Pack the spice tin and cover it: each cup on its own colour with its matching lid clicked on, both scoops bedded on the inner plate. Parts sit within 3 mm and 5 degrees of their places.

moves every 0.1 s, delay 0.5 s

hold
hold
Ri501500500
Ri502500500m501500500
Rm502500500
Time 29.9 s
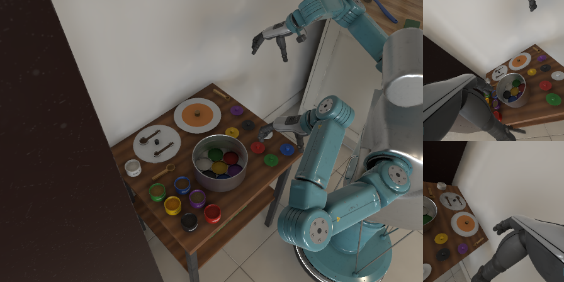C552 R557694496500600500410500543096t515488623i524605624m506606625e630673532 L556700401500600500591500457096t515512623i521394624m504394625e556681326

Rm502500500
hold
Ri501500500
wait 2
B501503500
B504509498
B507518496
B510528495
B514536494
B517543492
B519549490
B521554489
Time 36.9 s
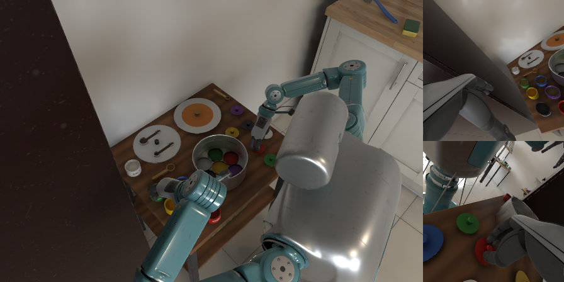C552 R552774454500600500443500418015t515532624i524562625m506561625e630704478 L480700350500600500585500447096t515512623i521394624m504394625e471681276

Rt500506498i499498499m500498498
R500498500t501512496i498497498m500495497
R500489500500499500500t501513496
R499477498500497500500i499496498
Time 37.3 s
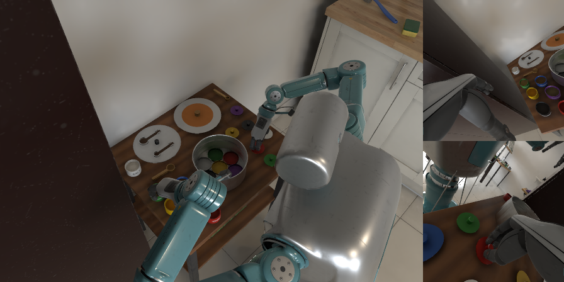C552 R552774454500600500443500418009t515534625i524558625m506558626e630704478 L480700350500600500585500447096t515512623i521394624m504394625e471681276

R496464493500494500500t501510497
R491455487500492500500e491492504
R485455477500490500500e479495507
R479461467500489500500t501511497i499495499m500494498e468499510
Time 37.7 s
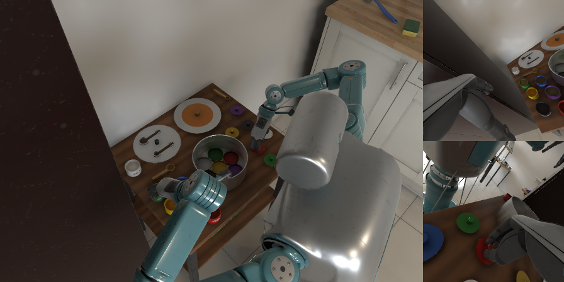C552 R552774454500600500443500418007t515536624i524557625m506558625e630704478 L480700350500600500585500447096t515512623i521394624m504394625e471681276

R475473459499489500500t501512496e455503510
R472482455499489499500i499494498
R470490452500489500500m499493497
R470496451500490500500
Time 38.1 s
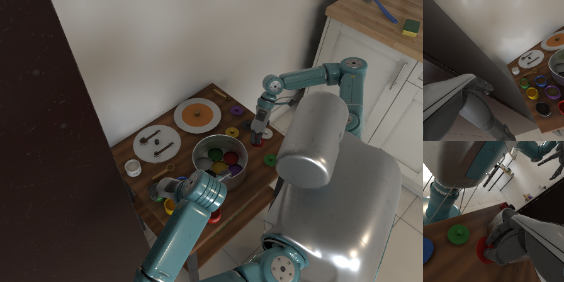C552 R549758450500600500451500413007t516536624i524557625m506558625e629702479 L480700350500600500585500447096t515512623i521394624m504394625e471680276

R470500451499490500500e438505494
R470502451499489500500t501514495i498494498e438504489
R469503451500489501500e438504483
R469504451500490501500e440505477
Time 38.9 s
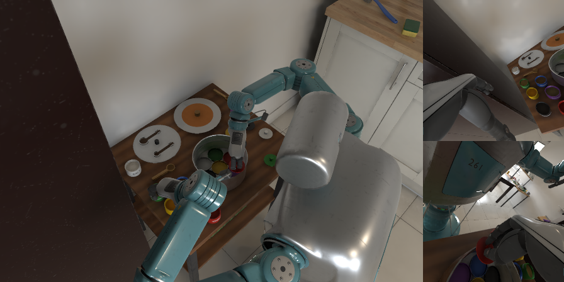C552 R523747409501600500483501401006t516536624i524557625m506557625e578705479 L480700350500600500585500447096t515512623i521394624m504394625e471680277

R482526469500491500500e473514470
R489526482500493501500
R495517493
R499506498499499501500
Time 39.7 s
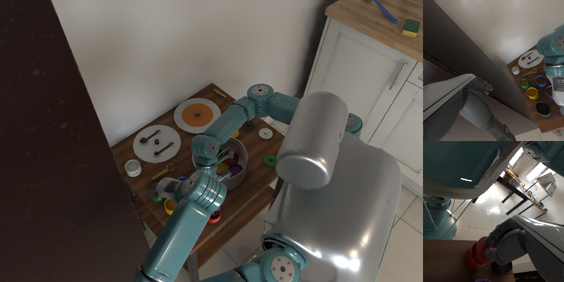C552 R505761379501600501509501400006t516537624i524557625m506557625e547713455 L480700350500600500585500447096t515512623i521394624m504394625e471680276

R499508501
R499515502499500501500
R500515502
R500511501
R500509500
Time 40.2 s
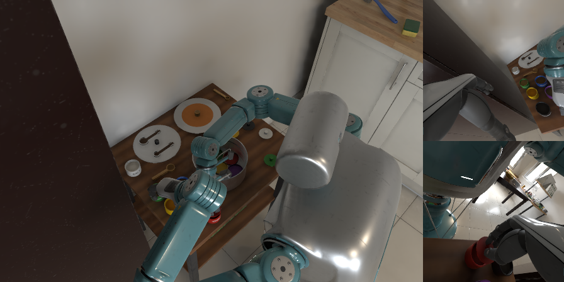C552 R505761379500600500509500400006t516537624i524557625m506557625e547713456 L480700350500600500585500447096t515512623i521394624m504394625e471680276

R500508499t500513495m500493496
R500510500
R500513500
hold
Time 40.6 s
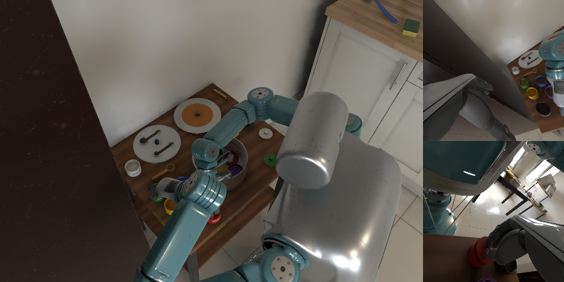C552 R505766380499600499509499400006t516537624i524557625m506557625e548717456 L480700350500600500585500447096t515512623i521394624m504394625e471680276

hold
R500506500
R500498500
R500488501500499500500
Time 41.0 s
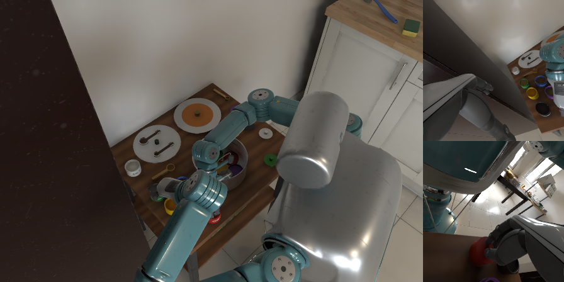C552 R505767380499600499509499400006t516536623i524557625m506557625e548717455 L480700350500600500585500447096t515512623i521394624m504394625e471680276

R501476502500498500500t501514495i498494498m500493497
R502464505500495500500e497479505
R503456511499492500500e498475506
R506456523500490500500
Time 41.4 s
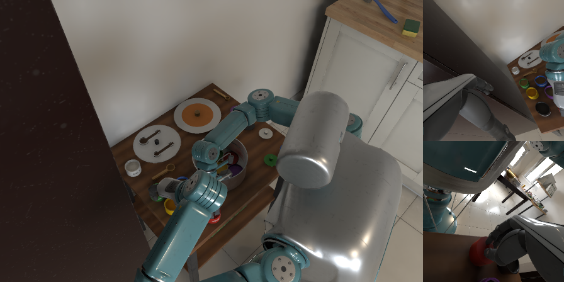C552 R505767379499600500509500400006t516536623i524557625m506557624e548717455 L480700350500600500585500447096t515512623i521394624m504394625e471681276

R510462534500489500500
R513475543500489499500
R515486549500489499500
R516493552501490499500e524495521
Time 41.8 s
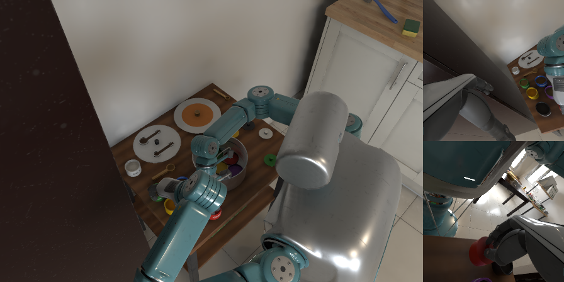C552 R505756381499600500514500401006t516536623i524557625m507557625e547710457 L480700350500600500585500447096t515512623i521394624m504394625e471681276

R516497552501490499500e525495520
R516498553501489500500e524497517
R515499553501489500500e523498515
R515501552501489499500e522498513
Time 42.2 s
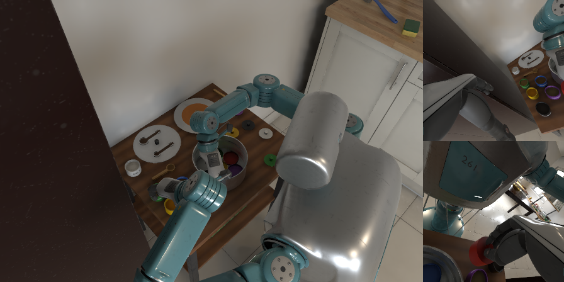C552 R509743394499600499527499404006t516536623i524557625m507557625e552705463 L480700350500600500585500447096t515512623i521394624m504394625e471680276

R515503550501490499500e519499511
R512506542501491499500e516501508
R509509532501493499500e511502505
R505507517
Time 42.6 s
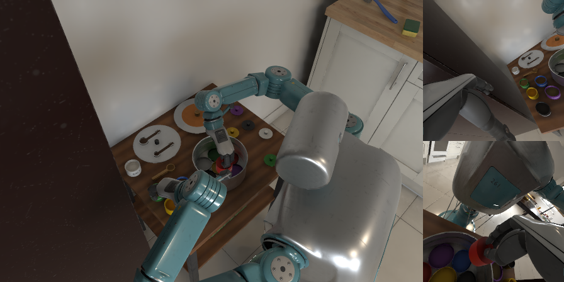C552 R516740419499600499544500410006t516536623i524557625m507557625e565704473 L480700350500600500585500447096t515512623i521394624m504394625e471680276

R502503506
hold
hold
hold
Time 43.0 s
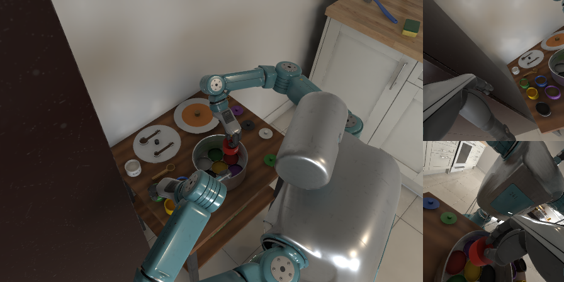C552 R522742438500600500556500417006t516536623i524557625m507557625e572704476 L480700350500600500585500447096t515512623i521394624m504394625e471681276

R500516499499500501500
R500532499498500503500
R501539500
R500537500
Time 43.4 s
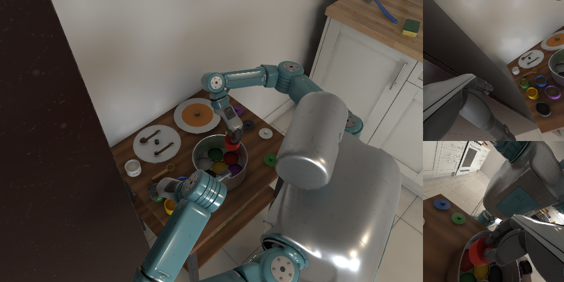C552 R523743441500600500557500418006t516536623i524557625m507557625e572704477 L480700350500600500585500447096t515512623i521394624m504394625e471681276

R500531500
R500523499e500507498
R500517500
R500512500
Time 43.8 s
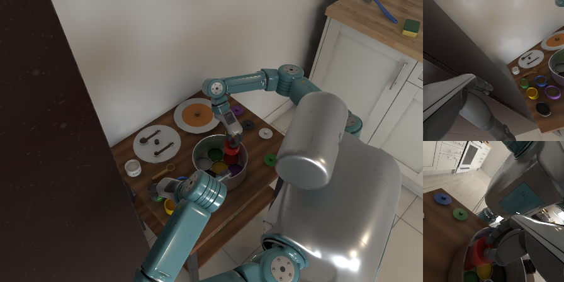C552 R523752441498600499557500418006t516536623i524557625m507557625e574708477 L480700350500600500585500447096t515512623i521394624m504394625e471681276

R500507500
R500502500
hold
hold
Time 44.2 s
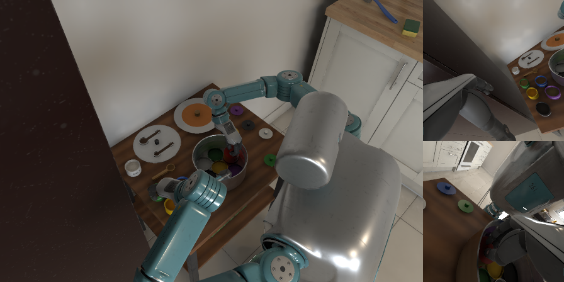C552 R523764440498600499557500418006t516536623i524557625m507557625e574713476 L480700350500600500585500447096t515512623i521394624m504394625e471681276

R500501500t501507498i499497499m499496499 L493500488500504500500
R500500500t500499500i500499500m500499500 L487500475500508500500
R500499500i500501500m500501500 L481500463500511500500
Rt500499500i500502500m500502500 L478500458500513500500
Rt500499500i500503500m500503500 L476500455500514500500
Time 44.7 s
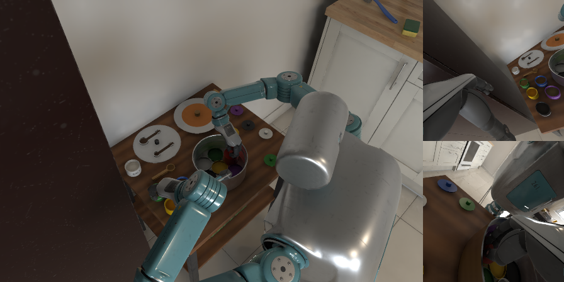C552 R523766440498600499557500418006t516536624i524557625m507557625e575714475 L480700350500600500585500447096t515512623i521394624m504394625e471680276

R500498500t500497500i500503500m500503500 L476500456500514500500
R500492500t500493500i500507500m500508500 L479500461500513501500
R500485500 L484500470500510501500
R503475499t499496500 L491500483499506501500
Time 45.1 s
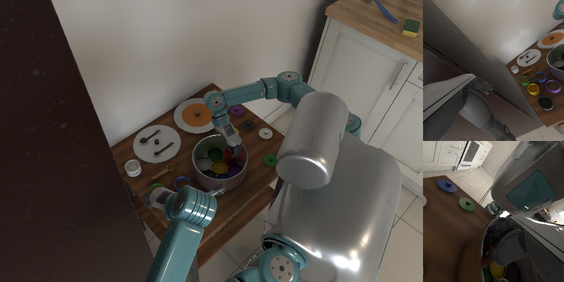C552 R523766440498600499557500418009t516534624i524558625m506558625e575714475 L474700339500600500577500436096t515512623i521394624m504394625e481688257

R508468498500502500500 L497500494499502500500
R520466496500505499500i500501500
R534470493500507498500e530485513
R543480491501508498500
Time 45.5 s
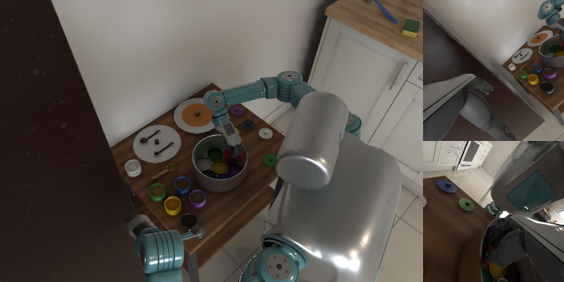C552 R523764440498600499557500418016t516531624i524562625m506563625e575714476 L466700323500600501565500424096t515512623i521394624m504394625e494692245

R546490491500508499500
R541495492500507499500
R532497493500505499500
R518499495
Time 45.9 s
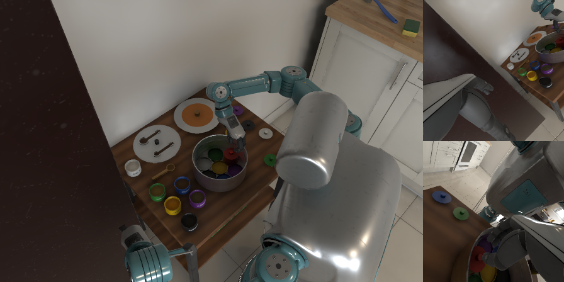C552 R529751439498600499553500415025t515527624i524567625m506567625e582708480 L463700318500600500561500421096t515512623i521394624m504394625e498692242

R506500499499501499500
hold
hold
hold
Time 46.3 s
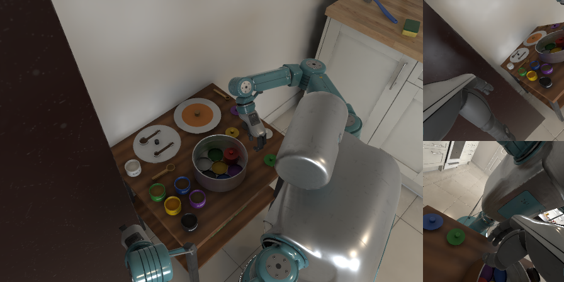C552 R545746436499600501545501411025t515527624i524567625m506568625e596706482 L463700318500600500561500421096t515512623i521394624m504394625e497692243

R500498499e499506498 L500498500e501497499
R500492499e497519494 L500492500e504488498
R501488500e495526489 L501487500e507481496
R500489501e494526487 L500489500e507480496
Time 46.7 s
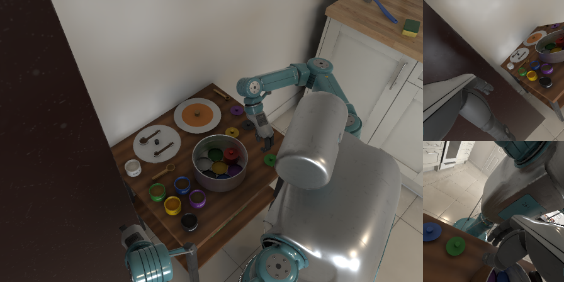C552 R550746435500600500542500409025t515527624i524567625m506568625e600705483 L463700318500600500561500421096t515512623i521394624m504394625e497692243

Re493524488 Le506486497
R499500500
hold
L500500500
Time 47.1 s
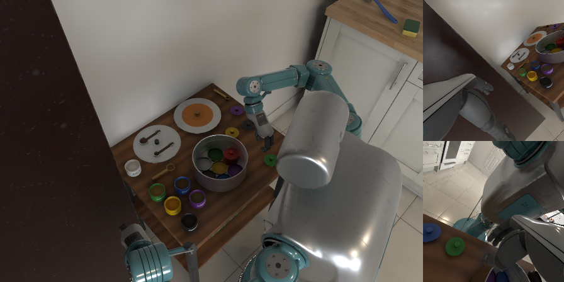C552 R550743435500600500542500409025t515527624i524567625m506568625e599712480 L463698318500600500561500421096t515512623i521394624m504394625e499688242

L500500500
hold
R504504501
R511510503e517495503
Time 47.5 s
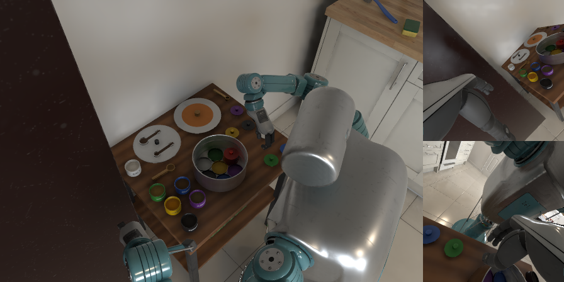C552 R550742435500600500542500409025t515527624i524567625m506568625e597718477 L463696318500600500561500421096t515512623i521394624m504394625e500684241

R518519505e527493504
R523529506e533497501
R523537505e533501498
R520540505
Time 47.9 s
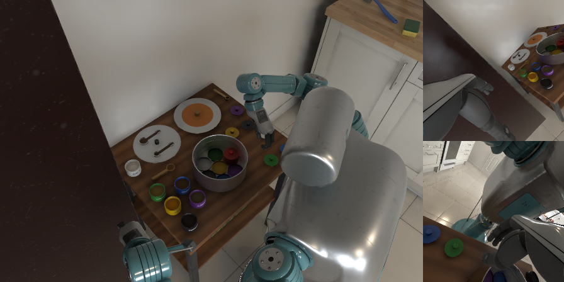C552 R550742435500600500542500409025t515527624i524567625m506568625e598718478 L463696318500600500561500421096t515512623i521394624m504394625e500684241

R515538504
R508532502
R504522501
hold
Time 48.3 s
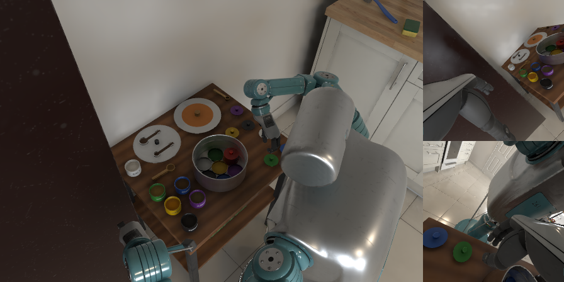C552 R558751437500600500542500409025t515527624i524567625m506568625e607717478 L463696318500600500561500421096t515512623i521394624m504394625e500684241

R500502500
hold
hold
R500507500t500503500i500496500m500495500
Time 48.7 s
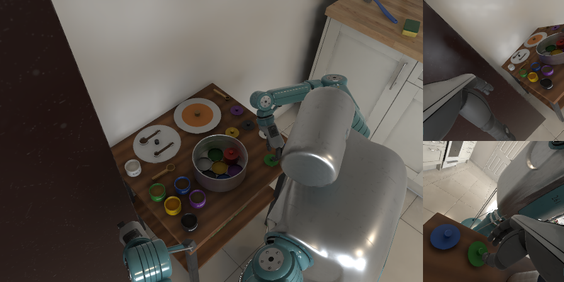C552 R563766438500600500542500409025t515527624i524567625m506568625e617718477 L463696318500600500561500421096t515512623i521394624m504394625e500684241

R500514500
R500516500t500503500m500495500
R500514500t500503500i500496500m500495500
R500508500m500495500
R500503500t500503500i500496500m500495500
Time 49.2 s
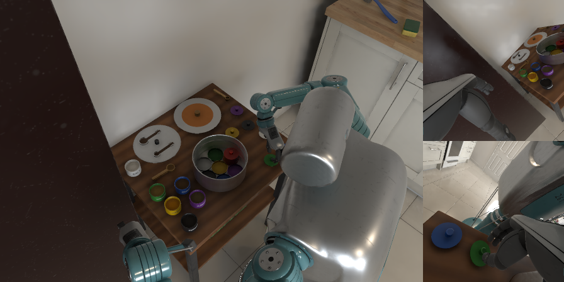C552 R563769438500600500542500409024t515527624i524566625m506566625e617719476 L463696318500600500561500421096t515512623i521394624m504394625e500684241

Rt500503500i500496500m500495500
Ri500496500m500495500
Rt500499500i500496500m500499500
Ri499495500
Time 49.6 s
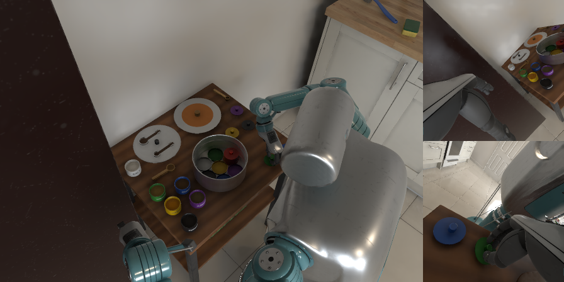C552 R563774438500600500542500409014t515531624i524561625m506559625e617721475 L463696318500600500561500421096t515512623i521394624m504394625e500684241

Rt500503499i499499500m500498499
R499499500t501511498i499498499m500495498
R499490500500502500500t502516496i499496498m499493497
R498479500500504500500t501514496
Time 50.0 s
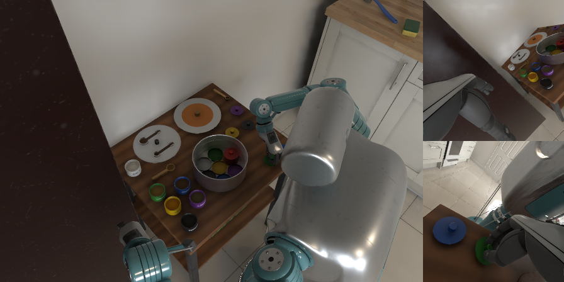C552 R563774438500600500542500409009t515532624i524557625m506556626e617721475 L463696318500600500561500421096t515512623i521394624m504394625e500684241

R494467498500509500500t501513496i498492497m499493497
R488458496500514499500m500493497
R478457492500517499500
R468461489500518500500t501514495i498491496
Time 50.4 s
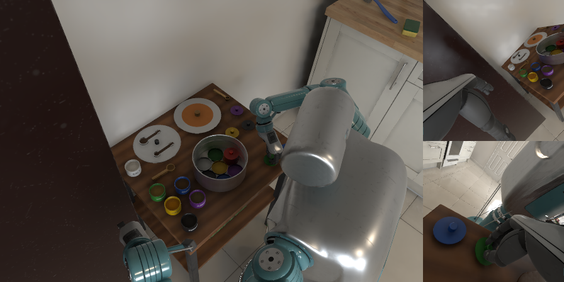C552 R563773438500600500542500409007t516534624i524557626m506555625e617721476 L463696319500600500561500421096t515512623i521394624m504394625e500684241

R460470486500518500500i498491497
R454479484500518500500e461505500
R451487483499518500500t500514495
R450493482499518501500
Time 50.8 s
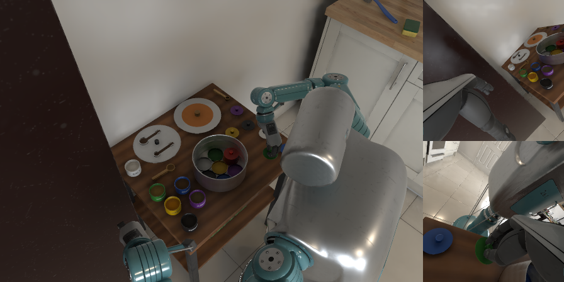C552 R558757436501600501524500403006t516535624i524557626m506553625e615717477 L463696318500600500561500421096t515512623i521394624m504394625e500684241

R449498482500519501500
R449501482500519500500
R448502482500518500500
R448502482500518501500
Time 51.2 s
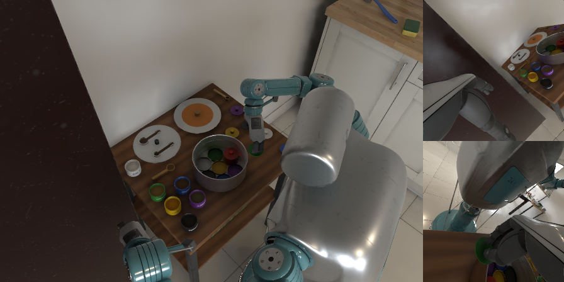C552 R542747431501600501501501400005t516535624i524557626m506553625e603718478 L463696318500600500561500421096t515512623i521394624m504394625e500684241

R449502482501519501500
R449503483501519501500
R449503483500518501500
R449503483500518501500
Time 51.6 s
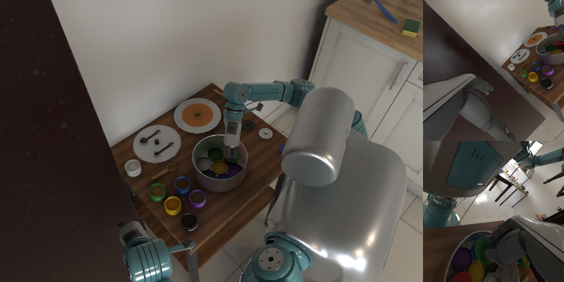C552 R517746422502600500472500404005t516535624i524557626m506553625e582722473 L463696318500600500561500421096t515512623i521394624m504394625e500685241

R449504482500519501500
R449505482501519501500
R449508483501518501500
R449510483500518501500
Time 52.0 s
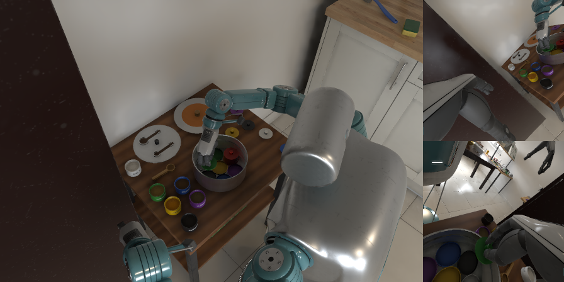C552 R496747415501600500447500415005t515535624i524557626m506553625e566722465 L463696318500600500561500421096t515512623i521394624m504394625e500685241

R452516484500518501500
R456522486501518501500
R469527490501515501500e486501476
R482526495501512501500
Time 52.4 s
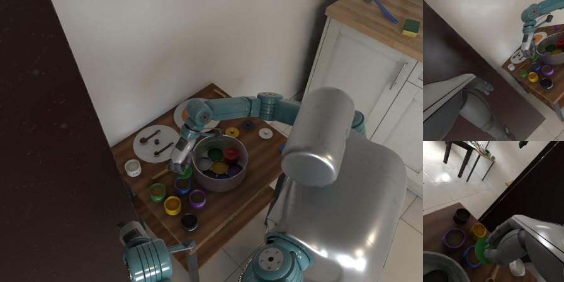C552 R477748408501600500429501430005t515535624i524557626m506553625e555720457 L463696318500600500561500421096t515512623i521394624m504394625e500685241

R493518499
R498508500500502501500
hold
hold
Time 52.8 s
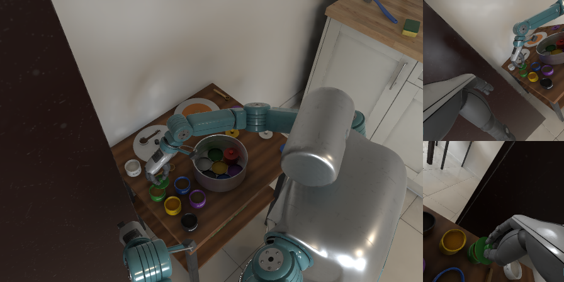C552 R457755401501600499413501450005t515535624i524557626m506553625e543719443 L463696318500600500561500421096t515512623i521394624m504394625e500685241

Rt499513496i498491496
hold
R500501500
R500507501500500502500
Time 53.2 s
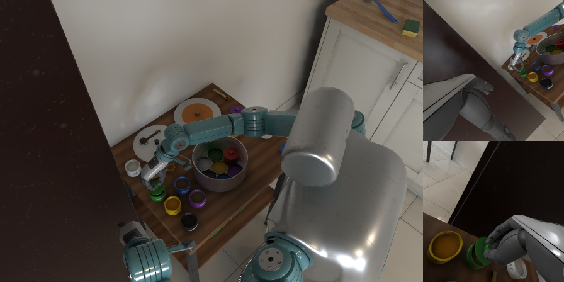C552 R454761400500600499409500458005t515535624i524557626m506553625e542720439 L463696318500600500561500421096t515512623i521394624m504394625e500685241

R500514502500500503500
R501514502499500503500
R501511501
R500509501
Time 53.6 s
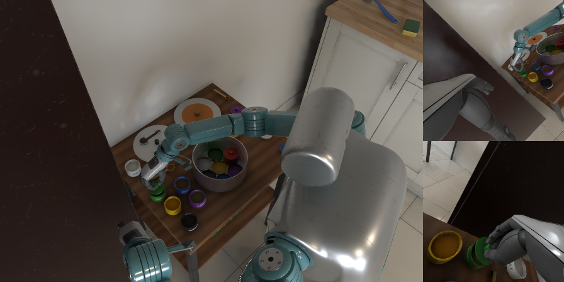C552 R454761400500600499409500458005t514534624i524556625m506553625e542720439 L463696318500600500561500421096t515512623i521394624m504394625e500685241

R500509500
R500511500
R500513500
R500513501t502515495i499493498m499493497
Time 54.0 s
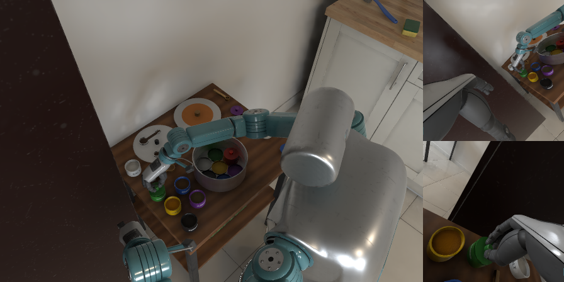C552 R454766401496600499409496458005t514534624i524556625m506553625e544724439 L463696318500600500561500421096t515512623i521394624m504394625e500685241

hold
hold
R500506501
R501498501
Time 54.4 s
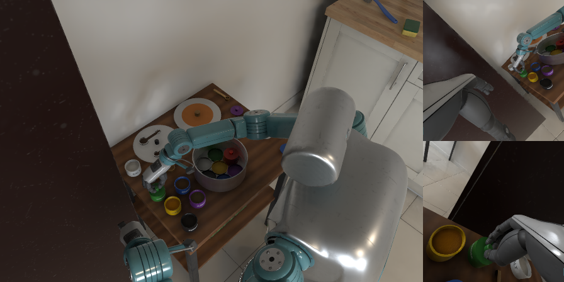C552 R454767401496600499410496458005t514534624i524556625m506554625e544724439 L464696318500600500561500421096t515512623i521394624m504394625e500684241

R501488501
R503475503500500500500
R510464508
R519460515
R528464524
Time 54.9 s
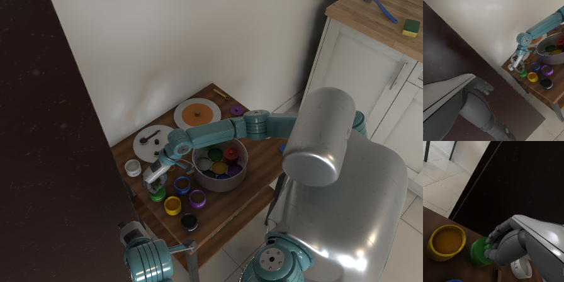C552 R454767401497600499410496457005t514535624i524556625m505553625e544724439 L463696318500600500561500421096t515512623i521394624m504394625e500685241

R535470529500500499500
R540477532e529494536
R542483534500500498500e533495536
R543487535e536497533 Le501498500
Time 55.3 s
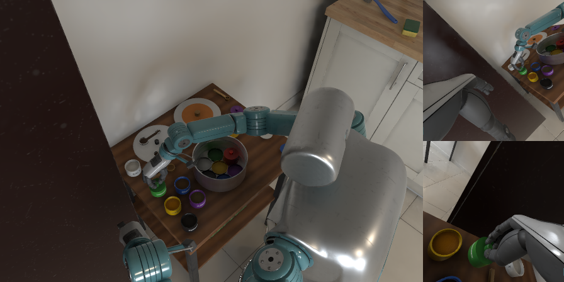C552 R457756403497600499410497458005t515535624i524557626m505553625e545720445 L463696318500600500561500421096t515512623i521394624m504394625e500685241

R543490535e539498529
R543491536
R544494536500500498500
R543498536
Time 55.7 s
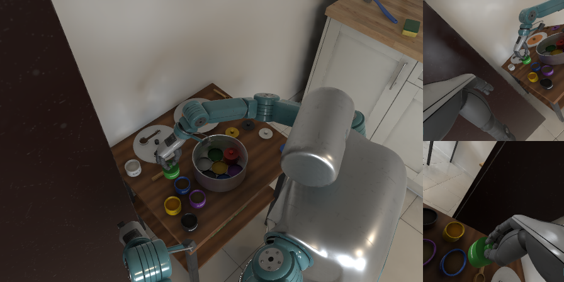C552 R472744416497600499409497458005t515535624i524557626m505553625e558718460 L463696318500600500561500421096t515512623i521394624m504394625e500684241

R541501534
R534507527
R524513519501500499500
R512510510
